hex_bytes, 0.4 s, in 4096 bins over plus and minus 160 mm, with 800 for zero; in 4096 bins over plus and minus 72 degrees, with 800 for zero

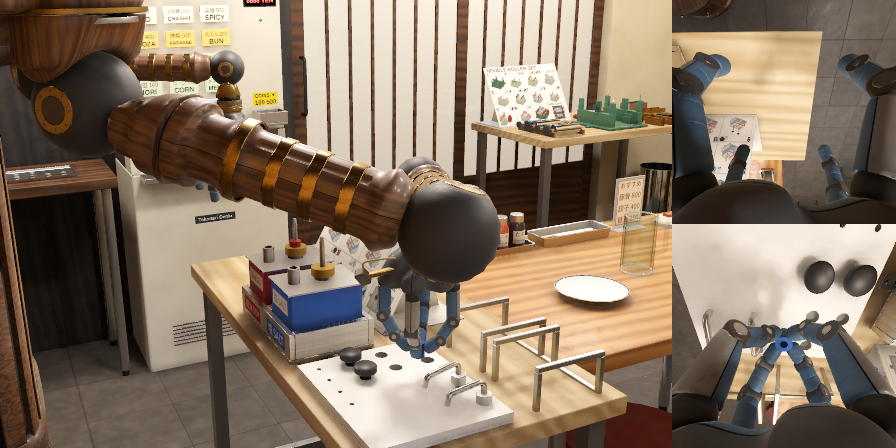R 128 573 1192, 0 100 1, 27 -1 96, 17, tips 0 -19 178, 18 0 177, 0 18 178, -18 1 177. L -255 445 1819, 1 100 -1, -93 1 36, 176, tips 0 98 179, 97 0 179, 0 -98 179, -98 0 179. Base. Camera 639, -1 29 96, 100 2 0

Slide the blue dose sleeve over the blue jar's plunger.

9E997146D7D482282DFD5800800800800800800800800800800800800800800800800800800194800800800800800800800800800800800800800800800
